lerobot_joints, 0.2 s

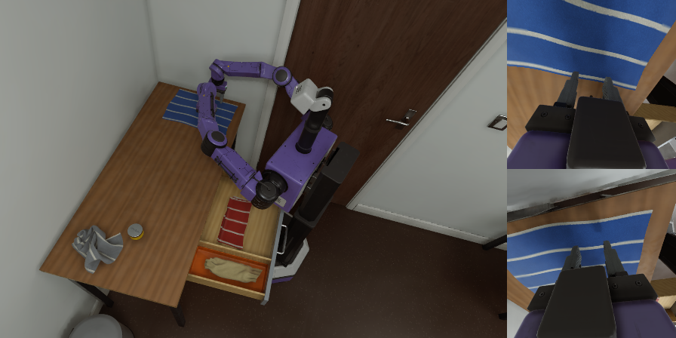R joints 114 15 41 53 109 89 -116, 653 -203 168, 0 0 -100, -94 -35 0, 44. L joints 101 -2 74 51 -39 -103 13, 589 -33 168, 0 0 -100, -94 -35 0, 47. Torso joints 653. Base. Camera -109 834 1365, 23 -53 -82, -82 -56 14
{"right_j1.pos": 113.9, "right_j2.pos": 14.9, "right_j3.pos": 41.0, "right_j4.pos": 52.9, "right_j5.pos": 108.9, "right_j6.pos": 89.4, "right_j7.pos": -115.8, "right_grip.pos": 47, "left_j1.pos": 101.2, "left_j2.pos": -2.2, "left_j3.pos": 74.3, "left_j4.pos": 50.6, "left_j5.pos": -39.1, "left_j6.pos": -102.6, "left_j7.pos": 12.8, "left_grip.pos": 50, "t1.pos": 653.0, "forward.pos": 0.0, "left.pos": 0.0, "turn_left.pos": 0.0}

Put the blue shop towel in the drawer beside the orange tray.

{"right_j1.pos": 114.3, "right_j2.pos": 15.0, "right_j3.pos": 41.0, "right_j4.pos": 53.0, "right_j5.pos": 108.8, "right_j6.pos": 89.8, "right_j7.pos": -115.9, "right_grip.pos": 47, "left_j1.pos": 101.6, "left_j2.pos": -2.3, "left_j3.pos": 74.3, "left_j4.pos": 50.4, "left_j5.pos": -38.5, "left_j6.pos": -102.9, "left_j7.pos": 12.8, "left_grip.pos": 50, "t1.pos": 626.7, "forward.pos": 0.2, "left.pos": 0.0, "turn_left.pos": 0.0}
